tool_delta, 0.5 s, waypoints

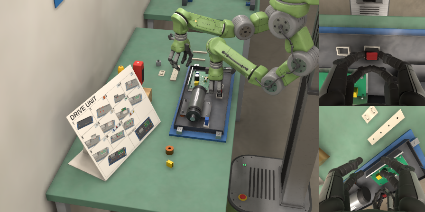R 86 1126 1808, 0 100 0, 77 0 64, 41, tips 19 -28 147, 18 29 147, -18 29 146, -18 -29 146. L 253 1205 1686, 6 100 1, -20 2 -98, 25, tips 19 20 146, 18 -21 146, -18 -4 140, -18 5 140. Base. Camera 1246, -1 61 79, 100 2 0

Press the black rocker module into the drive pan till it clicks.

R501500500500500500499t500499500i500500500m500499500r500501500 L501500503500500500485t499464480i500549468m500530479r500470479 B500500500
